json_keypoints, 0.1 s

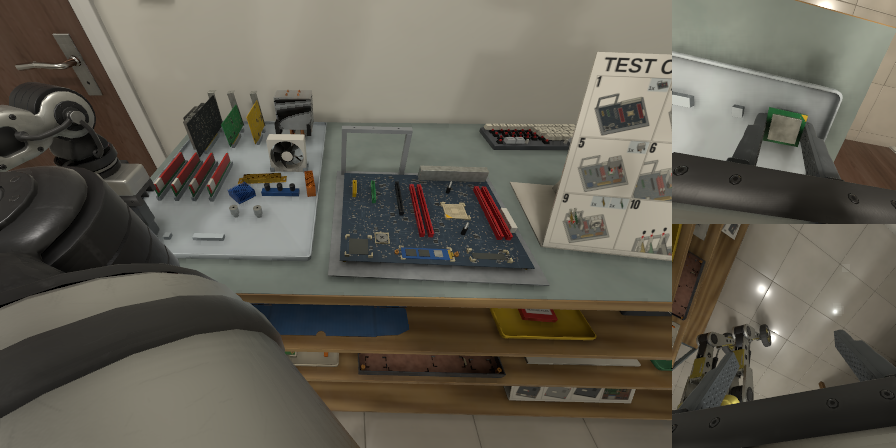R 334 -439 272, 0 0 -100, 0 -100 0, 110. L 82 552 19, 0 0 -100, -70 71 0, 39. Base. Head 46 45. Camera 96 59 372, 49 51 -70, 72 -69 0
{"right": {"points": [333.6, -438.5, 392.0, 333.6, -373.6, 272.0, 333.6, -503.6, 272.1]}, "left": {"points": [81.5, 551.8, 139.1, 60.9, 572.8, 19.1, 102.2, 530.8, 19.1]}, "base": [0.0, 0.0, 0.000], "head": [0.809, 0.779]}

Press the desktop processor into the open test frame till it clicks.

{"right": {"points": [333.3, -439.0, 391.9, 333.3, -374.0, 271.9, 333.3, -504.0, 271.9]}, "left": {"points": [93.3, 542.6, 154.3, 75.0, 561.2, 34.3, 111.6, 523.8, 34.3]}, "head": [0.807, 0.779]}
